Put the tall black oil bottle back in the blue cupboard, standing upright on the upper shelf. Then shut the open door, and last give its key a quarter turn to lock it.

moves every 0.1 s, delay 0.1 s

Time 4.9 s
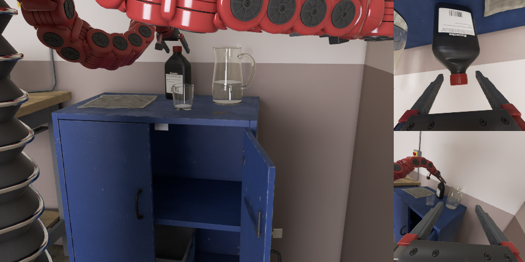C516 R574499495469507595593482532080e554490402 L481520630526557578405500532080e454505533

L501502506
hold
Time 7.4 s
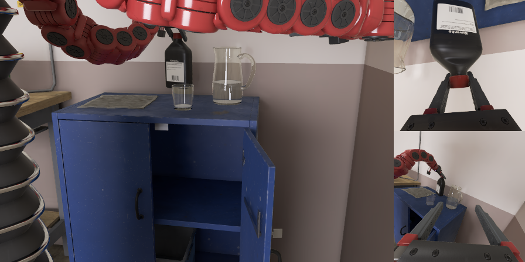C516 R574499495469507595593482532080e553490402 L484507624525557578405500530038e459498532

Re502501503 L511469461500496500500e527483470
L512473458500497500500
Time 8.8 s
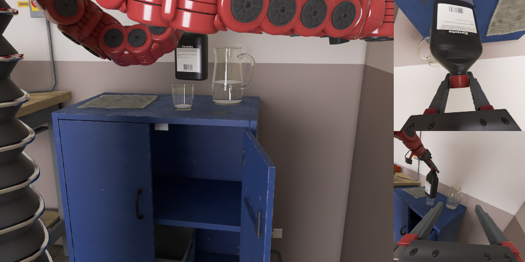C516 R574499495469507595593482532080e553491402 L497492568515557581402500518038e485489481

L506514454499498500500
L505517455
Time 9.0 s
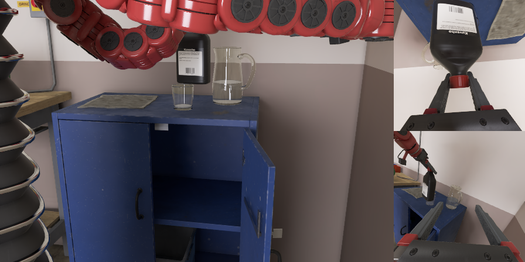C516 R574499495469507595593482532080e553491402 L499494560515557581402501517038e485491473

L505520455
L504521456500498500500
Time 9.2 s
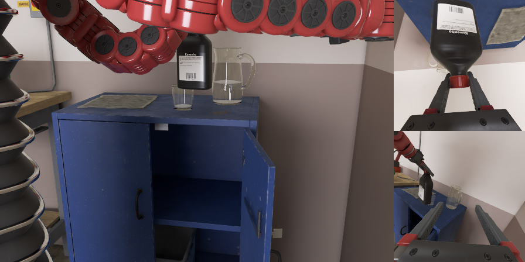C516 R574499495469507595593482532080e553491402 L500498552514557581401501517038e484494466

L503523457
L502524458e483523465
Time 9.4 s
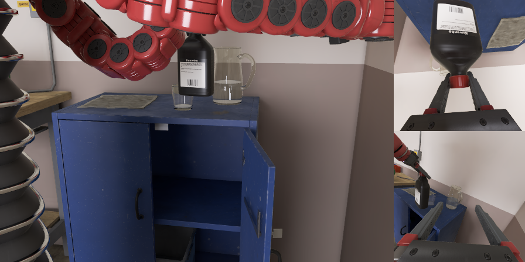C516 R574499495469507595593482532080e553491402 L501502544513557581401501516038e482498458

L502524460e482522467
L502521464e483517470
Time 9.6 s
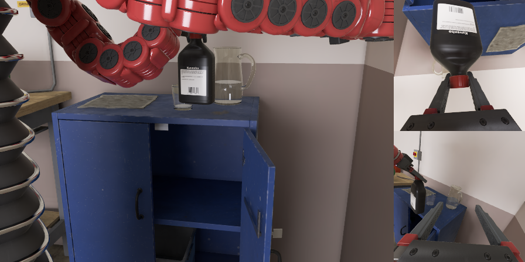C516 R574499495469507595593482532080e553491402 L501506538513557581401501515038e478503451

L501520469e483511471
L500515474e486506476
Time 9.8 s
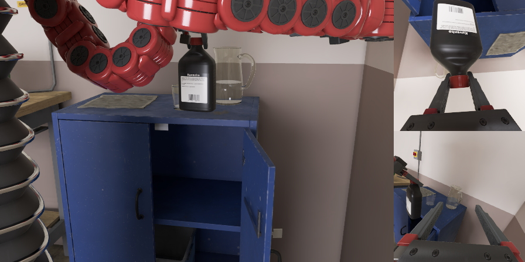C516 R574499495469507595593482532080e553491402 L502512530513557581401501515038e475507446

L500511479e489506482
L499507485e493506490
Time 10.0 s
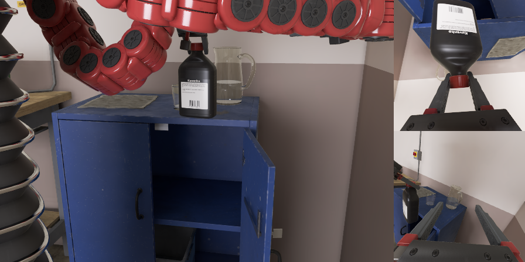C516 R574499495469507595593482532080e554491402 L502515526513557581401501515038e471508441

L499505491e496504495
L499501495e499501498
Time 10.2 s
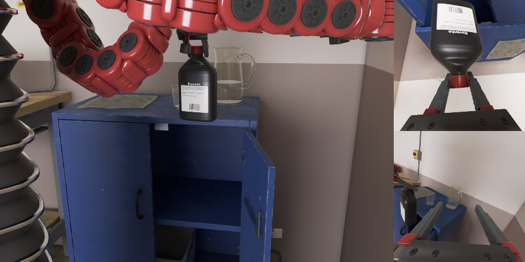C516 R574499495469507595593482532080e554491402 L502517523513557581401501515038e469510438

Le501500500
hold
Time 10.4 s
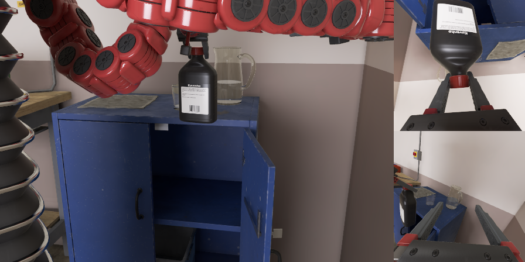C516 R574499495469507595593482532080e554490402 L502518522513557581401501515038e469510438

hold
R498500499 L498498499
R498505499e502506501 L498503499e502505500
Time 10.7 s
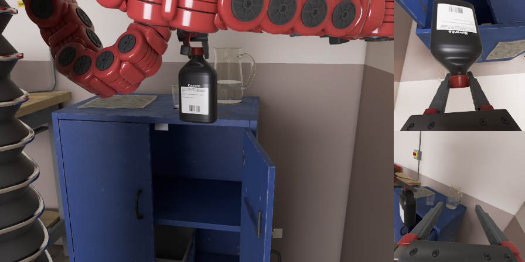C516 R574499495469507595593482532080e554491402 L502518522513557581401501515038e469510438

R498513500e502514501 L498511499e502513500
R498521500e501523501 L498520500e502521500
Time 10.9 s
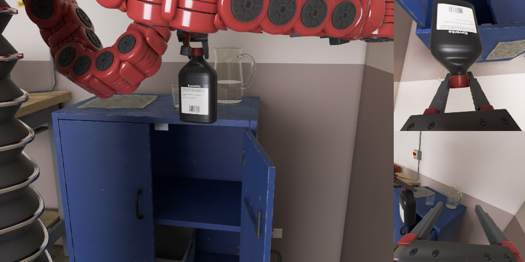C516 R574499495469507595593482532080e554491402 L502518522513557581401501515038e469511438

R498527500e501528501 L498526500e501527501
R498531500e501531501 L498530500e499530501
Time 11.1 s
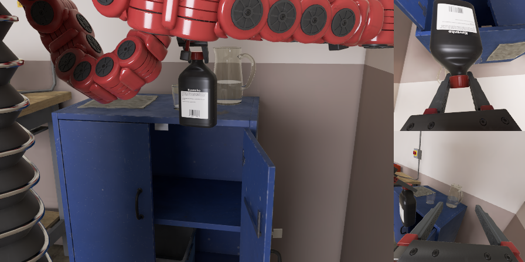C516 R574503495469507595593482532080e554495402 L502522522513557581401501515038e469515437

R498529500e501530501 L498528499e500529501
R498526500e501529501 L498525499e501526501
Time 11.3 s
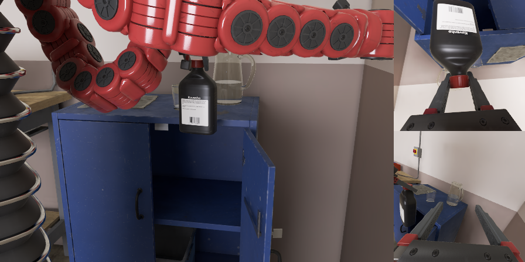C516 R574509495469507595593482532080e554500402 L502529522513557581401500515038e468521437

R498524499e501527501 L498523499e502525501
R498524499e501526501 L498522499e502524501
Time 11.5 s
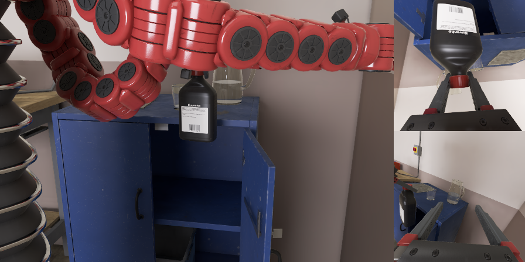C516 R574515495469507595593482532080e554506402 L502534522513557581401500515038e468526437

R498523499e501525501 L498521499e503523501
R498523500e501525501 L499521499e503523501
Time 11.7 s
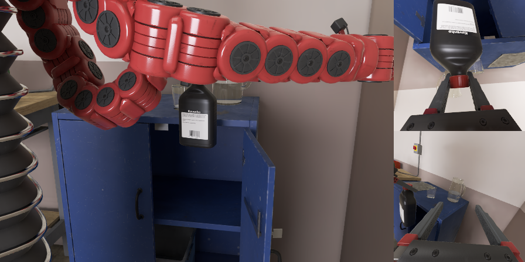C516 R574520495469507595593482532080e554511402 L502539522513557581401500515038e468531438

R498521500e501524501 L499519499e504522500
R498516500e501520501 L498514499e505518500
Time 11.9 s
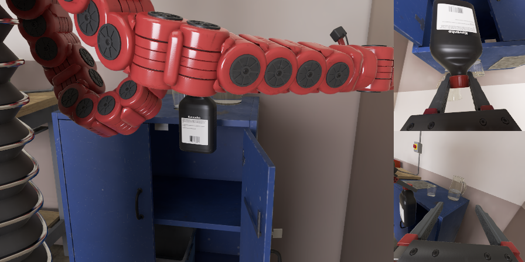C516 R574524495469507595593482532080e554515402 L502543522513557581401500515038e468535437

L498506499
hold
